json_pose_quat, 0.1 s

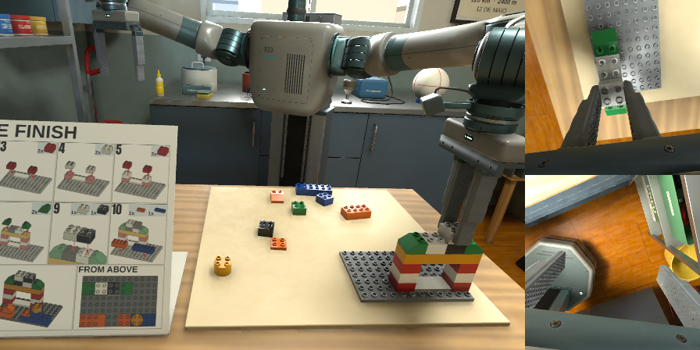R 484 -359 271, 0 0 -100, 0 -100 0, 128. L 656 530 130, 0 0 -100, -87 -50 0, 31. Base. Camera 1198 438 399, -83 -39 -39, -44 90 5
{"right": {"position": [0.484, -0.359, 0.271], "rotation": [0.000, -1.000, 0.000, 0.001], "gripper": 0.128}, "left": {"position": [0.656, 0.530, 0.130], "rotation": [0.002, -0.865, 0.502, 0.001], "gripper": 0.031}, "base": [0.000, 0.000, 0.000]}

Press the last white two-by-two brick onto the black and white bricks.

{"right": {"rotation": [0.000, -1.000, 0.000, 0.000]}, "left": {"position": [0.657, 0.530, 0.128], "rotation": [0.001, -0.865, 0.502, 0.000], "gripper": 0.018}, "base": [0.000, 0.000, 0.001]}
